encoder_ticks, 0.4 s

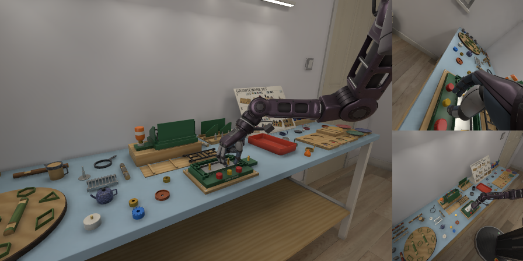R joints 4 33 -23 100 48 -57 -30, 411 -145 67, 0 0 -100, 65 76 0, 25, tips 12 20 104, 20 57 105, 5 57 105, -8 34 55, -18 33 50. Torso joints 802. Base. Camera 175 391 355, 55 -79 -29, -82 -57 -1
2088,2418,1791,3189,2598,1399,1708,25,12,20,104,20,57,105,5,57,105,-8,34,55,-18,33,50,802,0,0,2048

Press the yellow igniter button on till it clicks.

2089,2416,1790,3183,2599,1404,1704,24,12,20,104,20,57,106,5,58,106,-8,34,56,-18,33,50,802,0,0,2048
